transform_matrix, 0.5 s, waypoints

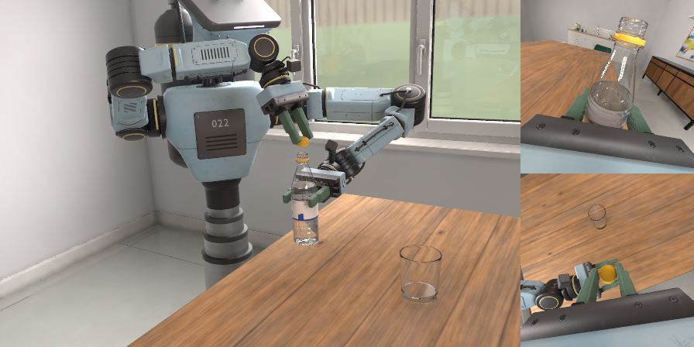R 422 143 1062, 42 29 -86, 56 -83 0, 31. L 433 130 920, 67 -73 -14, -74 -67 -1, 56. Camera 1469 -149 1295, -94 17 -28, 20 98 -6
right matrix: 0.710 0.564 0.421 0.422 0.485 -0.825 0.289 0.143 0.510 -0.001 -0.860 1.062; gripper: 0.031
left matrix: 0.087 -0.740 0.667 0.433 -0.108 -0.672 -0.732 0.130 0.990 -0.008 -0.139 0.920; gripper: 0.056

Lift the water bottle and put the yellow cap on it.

right matrix: 0.714 0.565 0.413 0.423 0.488 -0.825 0.285 0.144 0.502 -0.002 -0.865 1.060; gripper: 0.025
left matrix: 0.088 -0.741 0.665 0.433 -0.109 -0.671 -0.733 0.131 0.990 -0.008 -0.139 0.921; gripper: 0.051
